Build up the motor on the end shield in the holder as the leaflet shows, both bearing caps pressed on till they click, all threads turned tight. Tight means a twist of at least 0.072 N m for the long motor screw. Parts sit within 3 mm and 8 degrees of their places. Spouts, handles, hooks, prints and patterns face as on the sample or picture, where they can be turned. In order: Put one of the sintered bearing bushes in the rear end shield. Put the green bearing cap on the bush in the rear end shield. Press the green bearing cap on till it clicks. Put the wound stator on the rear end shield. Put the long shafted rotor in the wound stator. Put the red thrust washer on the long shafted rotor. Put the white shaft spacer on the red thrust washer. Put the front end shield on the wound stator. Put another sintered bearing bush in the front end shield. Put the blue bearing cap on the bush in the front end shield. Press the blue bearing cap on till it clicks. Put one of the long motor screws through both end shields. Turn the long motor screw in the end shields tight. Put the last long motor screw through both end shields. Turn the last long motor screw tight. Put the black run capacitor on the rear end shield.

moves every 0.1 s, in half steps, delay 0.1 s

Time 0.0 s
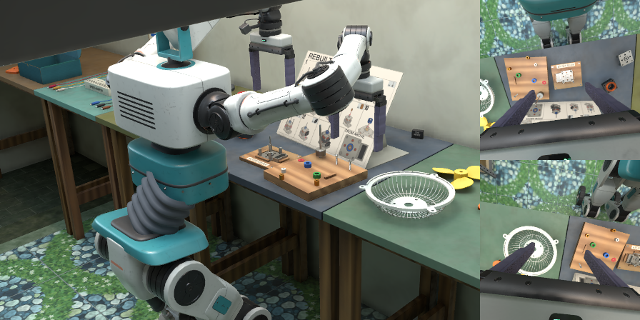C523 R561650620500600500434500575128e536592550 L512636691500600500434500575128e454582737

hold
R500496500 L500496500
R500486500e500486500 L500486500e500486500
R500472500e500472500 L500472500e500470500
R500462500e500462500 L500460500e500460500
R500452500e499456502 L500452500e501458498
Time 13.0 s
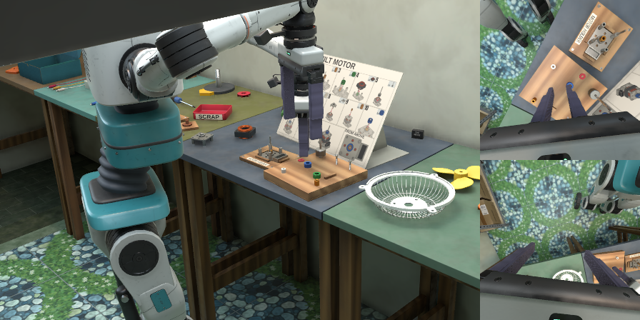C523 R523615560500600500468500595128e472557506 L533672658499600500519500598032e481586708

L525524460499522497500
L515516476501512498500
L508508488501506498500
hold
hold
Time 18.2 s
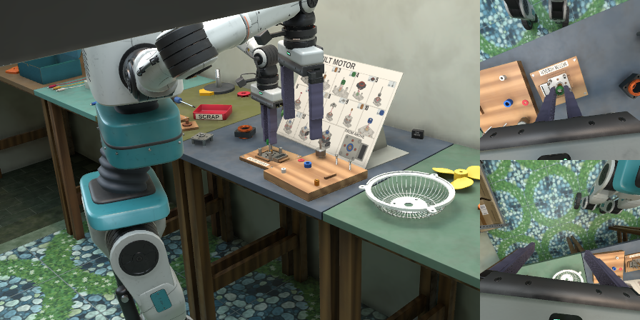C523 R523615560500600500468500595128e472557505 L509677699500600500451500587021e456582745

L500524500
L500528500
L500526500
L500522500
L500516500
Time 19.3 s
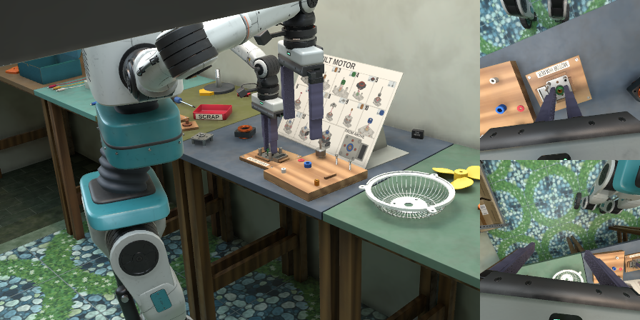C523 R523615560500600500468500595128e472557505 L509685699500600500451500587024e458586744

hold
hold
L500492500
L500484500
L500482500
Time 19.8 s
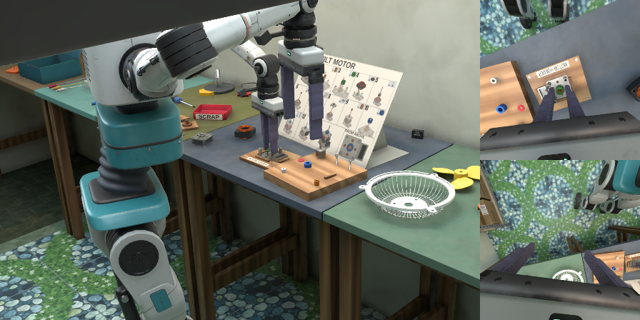C523 R523615560500600500468500595128e472557505 L509683699500600500451500587027e458585744

L500486500
L500492500
hold
hold
L500500500500500500483
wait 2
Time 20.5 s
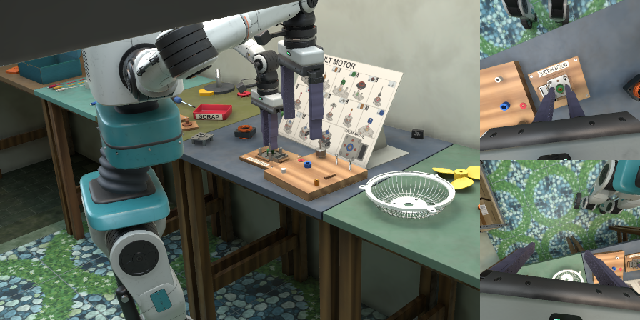C523 R523615560500600500468500595128e472557505 L509681699500600500451500587027e457584745

hold
hold
L500506500e503494497
L500510500e503496497
L502510501
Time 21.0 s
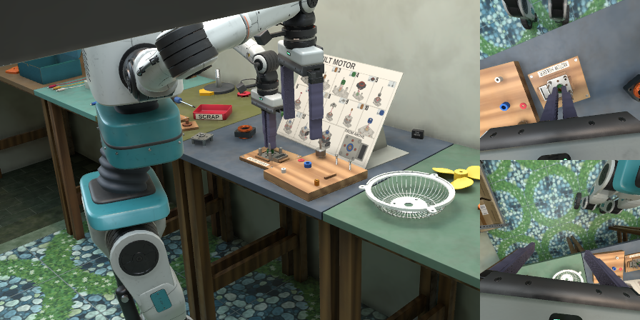C523 R523615560500600500468500595128e472557505 L508682699500600500451500587010e457583745

L500510500
hold
hold
hold
L498512499
L498518499
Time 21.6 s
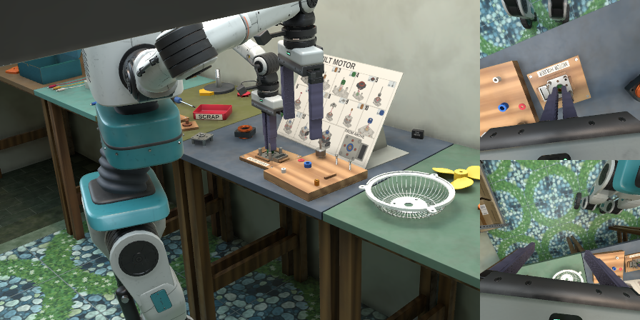C523 R523615560500600500468500595128e472557506 L509683699500600500451500587010e458584744

L498524499
L500526500
hold
hold
L500514500
L500496500
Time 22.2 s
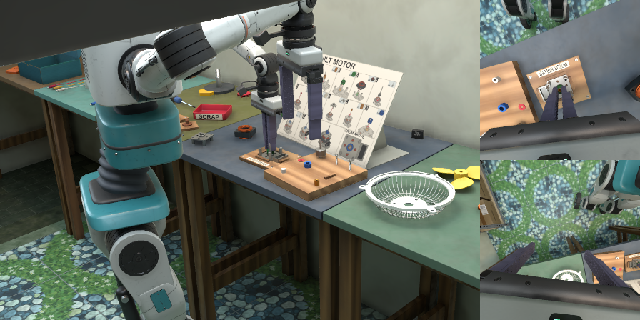C523 R522615560500600501468500595128e472557506 L509683699500600500451500587010e458584744

L500462500498494499500
L499426504499488497540
L491408520500482500540
L483412541500476500540
L477432566500472500540
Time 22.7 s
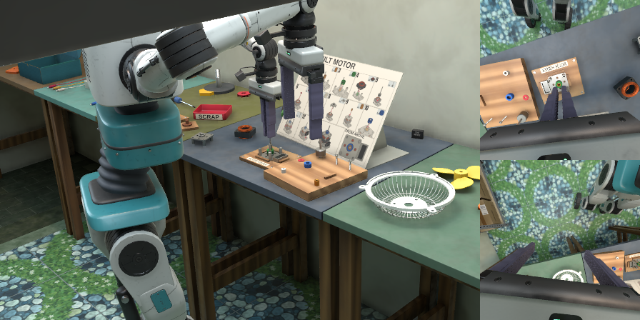C523 R523615560500600500468500595128e472557506 L508669701500600500444500583013e454578747

L468460584499472502540e431478539
L465496592499472502530
L465526594502472501500
L465544592502472501500
L466550590499472502500
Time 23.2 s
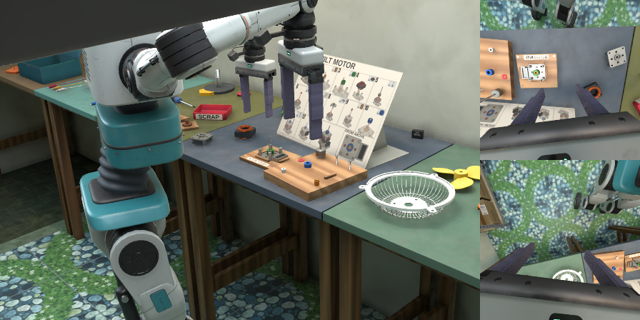C523 R523615560500600501468499595128e472557505 L500662723501600500424501564080e435575758

L467552586500472500500
L469552582502474501500
L472544573502478501500
L479534558502482501500
L486522540502488501500e489502502
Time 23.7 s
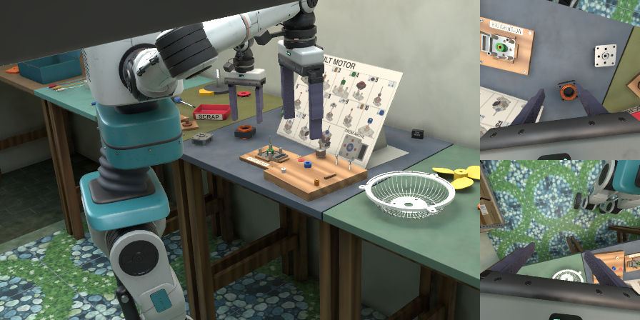C523 R523615560500600500468499595128e472557505 L491676746500600499410500543080e422582762

L492512523501492498500
L496506511
hold
hold
hold
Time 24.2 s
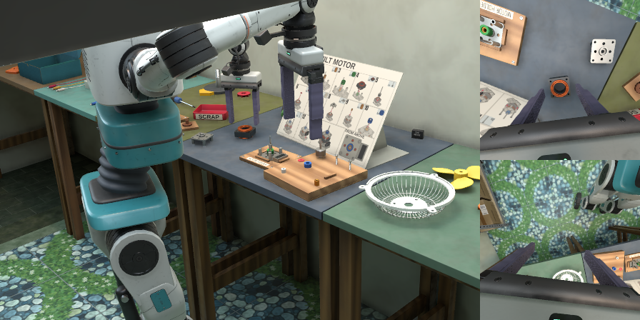C523 R523615560500600500468500595128e472557505 L488679752501600500407501537080e419583763

hold
L502508501
L504520501
L502532501
L500540500
L500532500
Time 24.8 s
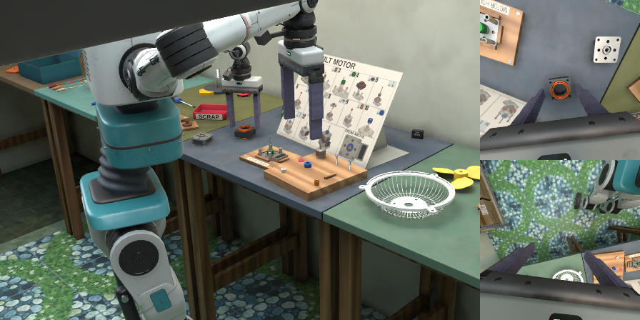C523 R523615560500600500468500595128e472557505 L489684753500600500407500537080e421584762

L500520500500502500500
L501510498
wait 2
L500498500500500500460
L500500500500500500460
L500500500500500500460
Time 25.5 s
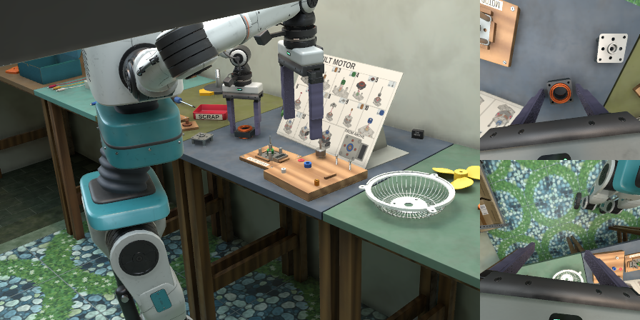C523 R523615560500600500468500595128e472557505 L489688752500600500408500538080e423586762

hold
L500500500500500500460
L500500500500500500490
L500500500500500500490
L500500500500500500490
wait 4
L500486500
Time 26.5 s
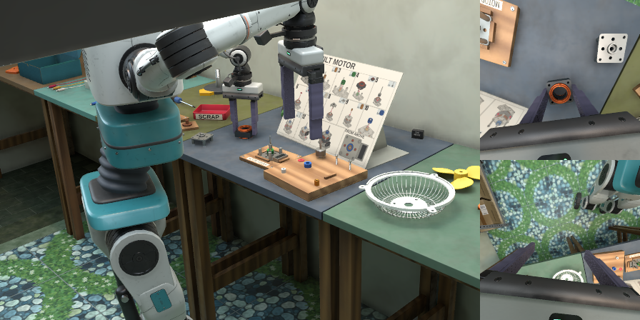C523 R523615560500600500468500595128e472557505 L489688752500600500408500538059e423586762

L500468500
L503440499500504500500
L503420491500508500500
L517426459500516500500e505472498
L526448426500520500500e538474490
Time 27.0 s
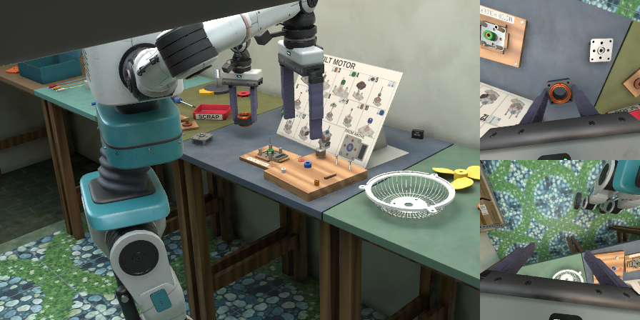C523 R523615560500600500468500595128e472557505 L490675751500600500409500542059e420583763

L533470406500522500500
L537484401500524500500
L536490398500524500500
L537490396498522499500
L536492398498522499500e577490462
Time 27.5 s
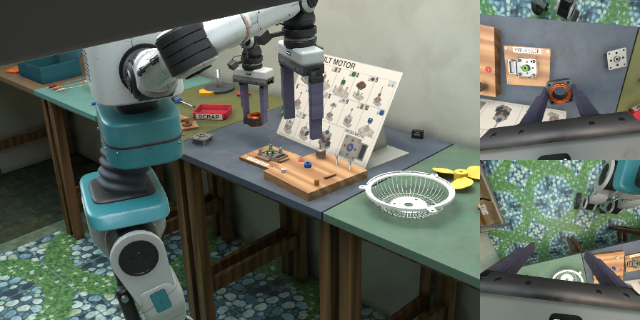C523 R523615560500600500468500595128e472557506 L499669724500600501421500561059e434578758

L535494402500522500500e574490458
L532496416500518500500e563496461
L525500430498514499500e551502465
L517502453498510499500e531502477
L509500474498506499500e518498485
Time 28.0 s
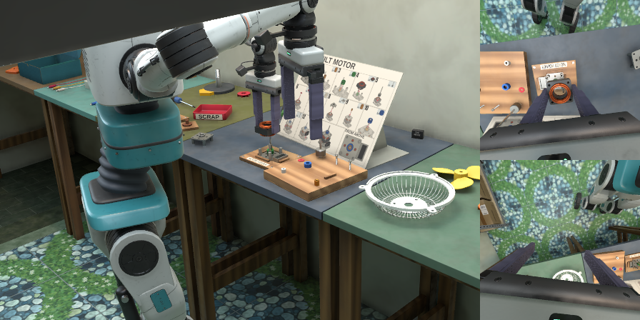C523 R523615560500600500468500595128e472557506 L507668701500600500433499574059e453577748

L504500489e506502496
Le500502500
L502498501
hold
hold
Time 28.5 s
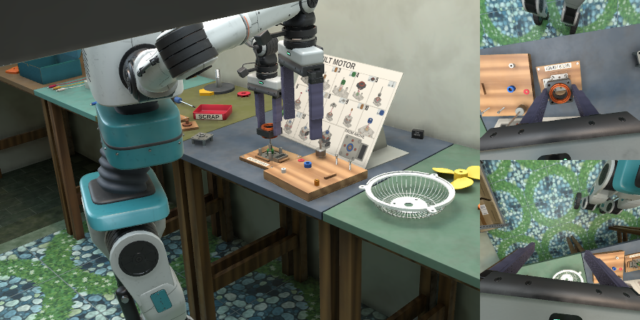C523 R523615560500600500468500595128e472557506 L509669699500600500434500575059e455577746

hold
hold
hold
L498498499
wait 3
L498510499500502500500
L497522501
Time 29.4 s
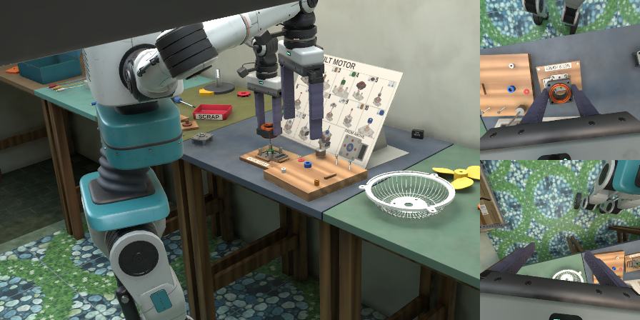C523 R523615560500600500468500595128e472557506 L508669699500600500434500575059e455577746

L499526502500502500500
L500524500
R500500500 L501528498
L500532500
L500526500
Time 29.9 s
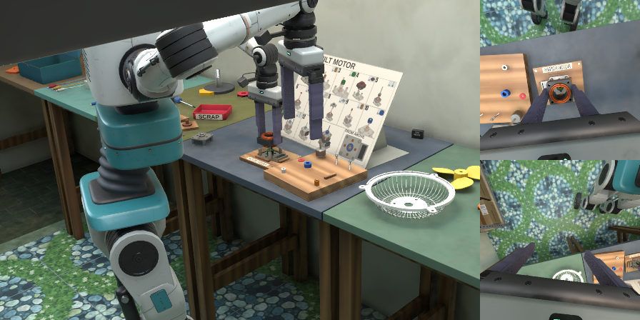C523 R523615560500600500468500595128e472557506 L508677699500600500435500576059e456581745

L500518500
L500508500
hold
hold
L498500499500500500511
hold
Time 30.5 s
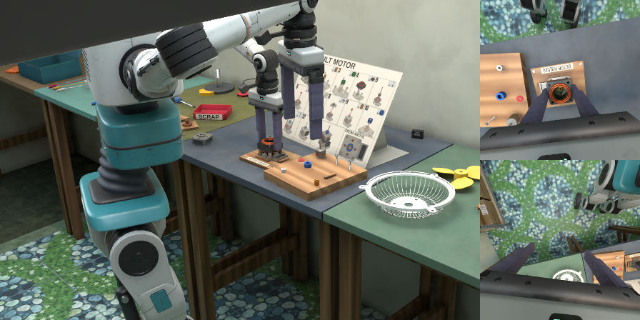C523 R523615560500600500468500595128e472557506 L508680699500600500435500576059e457583745

hold
hold
L500494500
L500482500
L502458501
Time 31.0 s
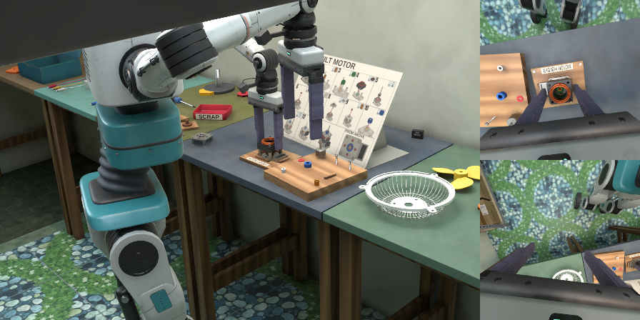C523 R523615560500600500468500595128e472557506 L508679699500600500435500576070e457583745

L503430499
L515414493500500500460e500454494
L538412484500500500460
L563428473502500501460
L580454465502500501460
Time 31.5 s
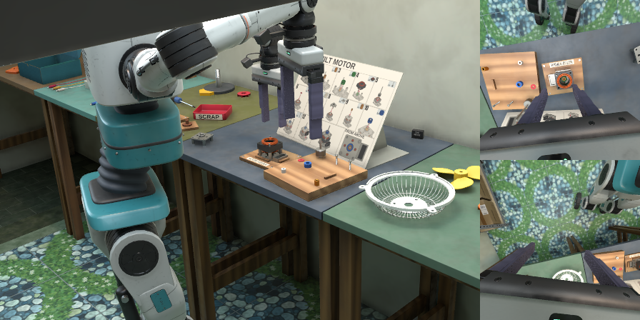C523 R523615560500600500468500595128e472557506 L514659696500600500435500576053e457574744

L593478459500500500480
L596494458
L588500461
L575502467
L557502476
